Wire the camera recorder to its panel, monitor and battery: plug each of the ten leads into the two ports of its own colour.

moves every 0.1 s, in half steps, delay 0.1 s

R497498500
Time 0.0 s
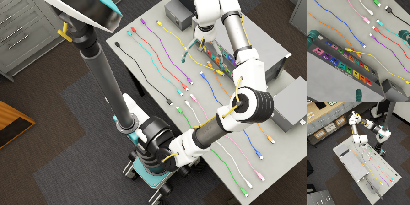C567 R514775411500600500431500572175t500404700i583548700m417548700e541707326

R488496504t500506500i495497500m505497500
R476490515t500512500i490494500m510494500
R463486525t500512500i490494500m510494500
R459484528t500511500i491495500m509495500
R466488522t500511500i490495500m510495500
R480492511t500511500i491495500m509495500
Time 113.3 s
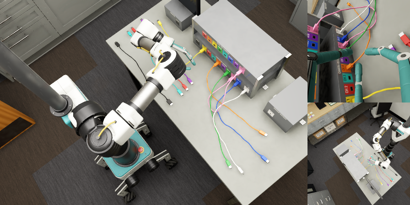C567 R493834432562555444459584536029t500479700i518510700m482511699e473753391

R449558526507560507500e404566554
R468556516507542504500e428564536
R483546509506526503500
R494528503504512501500
R499512499
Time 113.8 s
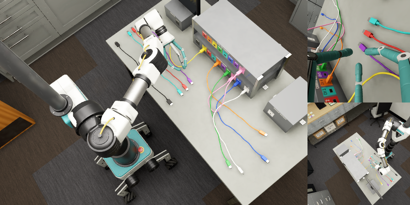C567 R487844435544558432468581549029t500479700i518510700m482511699e458765399

hold
hold
hold
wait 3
R499498496
hold
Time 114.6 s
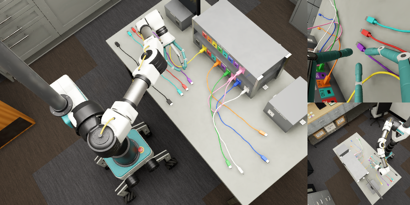C567 R487845435544559432468581549029t500479700i518510700m482511699e459765399

hold
R499498499
hold
hold
R503506489
R513516476
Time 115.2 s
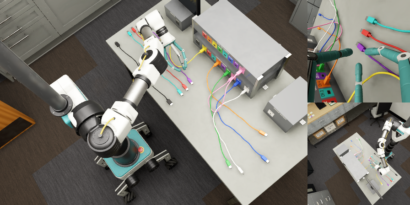C567 R487845434544559432468581549029t500479700i518510700m482511699e459765398

R525532458
R537546443499502499500
R535552442
R528546452t500501500i499500500e532514476
R517530469501500499500t500502500i498499500m501499500
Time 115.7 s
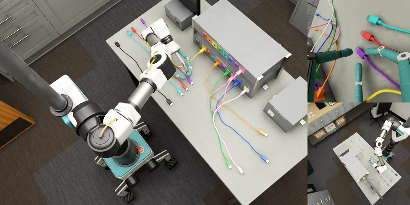C567 R494855424544558431468581549029t500479700i518510700m482511699e469768393

R508516483t500508498i491495497m509495497
Rt500503500i498499500m502499500
R499502499t500504501i497498501m503499501
Rt500503501i503502502m497502502
Rt500505500
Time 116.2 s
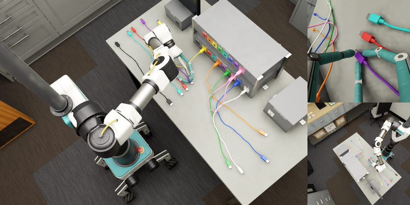C567 R495857422544558432469581549017t500487700i514507700m486507699e470768392

Rt500507497i491496497m509496497
Rt500514495i481490493m519490493
Rt500519491i472485487m528485487
Rt500517493i472486487m527486488
R499490499500498500500
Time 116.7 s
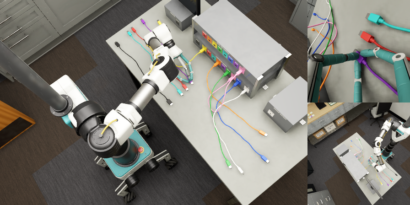C567 R495857422544558432469581549005t500496696i511504699m489504698e470768392

R499478499500494500500
R500460497500486500500
R501444496500476500500
R508440494499462499500
R518444493499448499500
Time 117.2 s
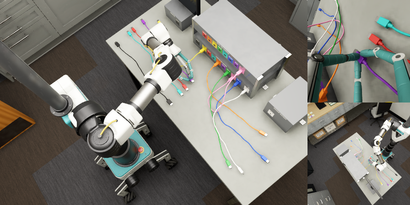C567 R497848422555558440461581543005t500496696i511504699m489504698e476760389

R530458490499436499500e547422462
R538466487499430499500
R542474486497428497500
R545476486497426497500
R545476486499426499500
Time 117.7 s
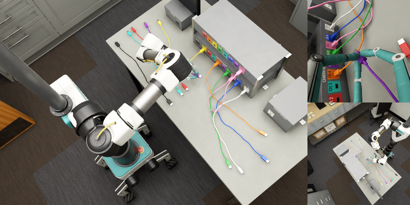C567 R507842422577557472447582520005t500496696i511504699m489504698e486744379

R547474484499426499500e563448414
R547480484499426499500e582482384
R548490486500426500500e593516355
R551504486501426499500e591540337
R554514489503426497500
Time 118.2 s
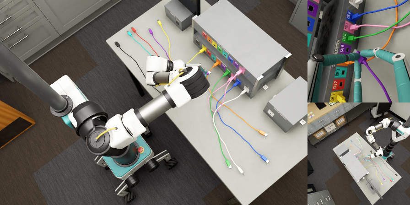C567 R519840422580557521445582486005t500496696i511504699m489504698e503740354

R555528496503432497500e563566326
R557534508500440497500e546578337
R554536514500456497500e531580367
R547526518501470496500e514560409
R528518517501482499500e506544446
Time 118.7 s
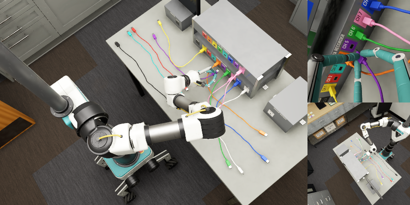C567 R529846425568556547454583468005t500496696i511504699m489504698e512753325

Re503524469
R503502506
R497498503
R497498500501500499500
hold
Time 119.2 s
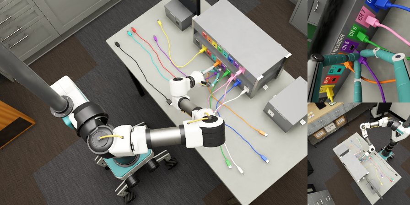C567 R531847426566555550456583467005t500496696i511504699m489504698e512757321

R497498500
hold
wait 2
R497498503
hold
hold
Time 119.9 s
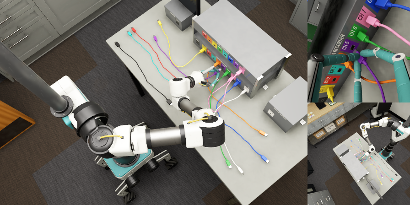C567 R531847427567555550456584467005t500496696i511504699m489504698e512757322

hold
hold
R504496504497500503500
R510496510496500504500e501498490
R514496514e500508492
R513498510e500518486
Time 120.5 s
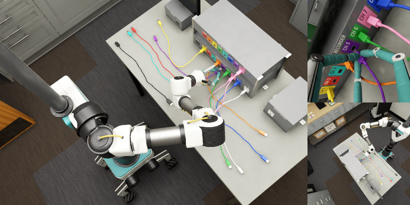C567 R532847428566557549454582466005t500496696i511504699m489504698e512757321

R510498510e500520486
R507496507e500520486
R507498507e500520486
R506496506e499522487
R507496507e499520487
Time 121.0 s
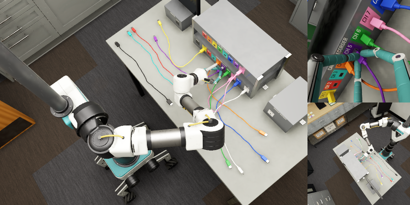C567 R535847429566557549454582466005t500496696i511504699m489504698e512761319

R507496507e499518487
R509498508e499518487
R509496508500500500500e499518490
R511496508
R513496510
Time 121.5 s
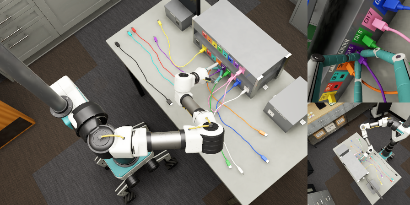C567 R536847430565558549454582465005t500497696i511505699m489505698e512765318

R513496510
hold
hold
hold
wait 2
R509498506
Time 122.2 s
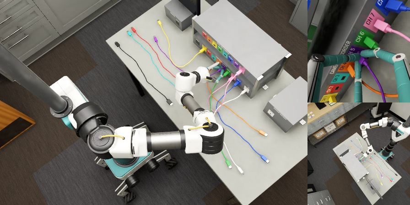C567 R537847431565558549454582465004t500498695i510505699m489505698e512765318

hold
R509496506
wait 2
R500498503t500509496i476487489m524488489
R494498497t500498500i488494495m513494495
R492498497t500486504i501502500m500502500
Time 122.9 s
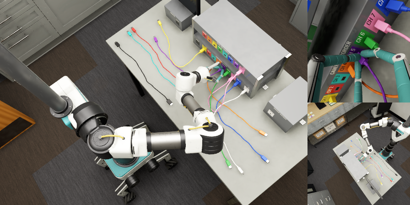C567 R537847431565558549454582465005t500497695i511504699m488504698e512765318

R490496496t500484504i506505501m495505501
R490496496t500486504i506506501m494506501
R489494494i505506501m495506501
R489488494t500495501i504504500m496505501
R487478493t500494500i504504500m495505501
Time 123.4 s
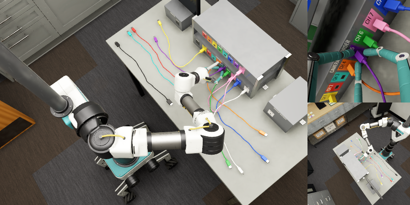C567 R536847430565557549454582466025t500482700i517510700m484509699e512765317

R484464493500496500500i503502500m495504501
R482450493500492500500t500499500i500499500m499501500
R469430500500484500500t500501500m501499500
R452416509500474500500t500502500m502498499
R424414528500462500500
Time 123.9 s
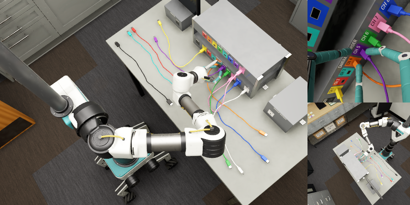C567 R532837429562557553456582463032t500478700i519511699m480512700e513758311

R403426547500452500500e501450482
R386452564500446500500
R379478574500444500500
R377506578499444501500
R379522580500444500500
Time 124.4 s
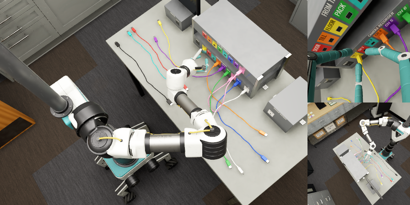C567 R508826442539558572472582449030t500479700i519511699m481511699e513752314

R380536578500444500500
R380542578500444500500
R380542578500444500500
R380536581500444500500
R379526582500444500500
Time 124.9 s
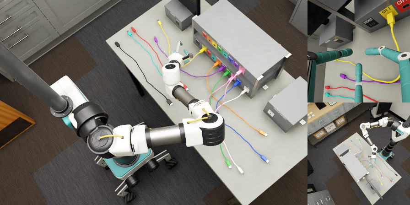C567 R478835462504558581498581442030t500479700i519511699m481511699e511757329

R381518582500444500500
R394520572500448500500
R414528558499454501500
R444536537500466500500
R470538521500476500500
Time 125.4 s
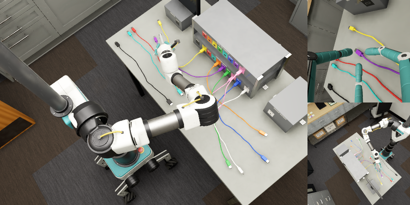C567 R455841476474559577519581444030t500479700i519511699m481511699e507760346

R486528509
hold
hold
hold
hold
